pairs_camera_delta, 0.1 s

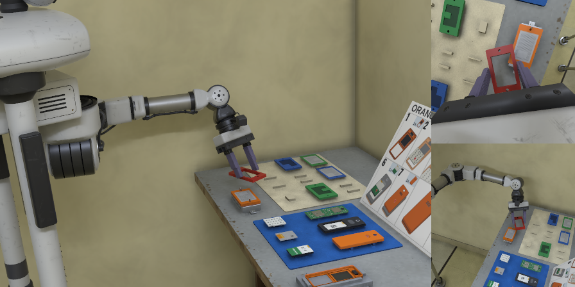R 88 76 1747, 38 92 -4, -72 27 -64, 55. Base. Camera 703, -7 -95 -32

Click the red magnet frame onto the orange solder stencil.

position x=-2 y=+7 z=-18 rotation rx=+1.1 ry=+15.7 rz=+5.3 grip=-12 | base forward=+0 left=+0 turn_left=+0.0
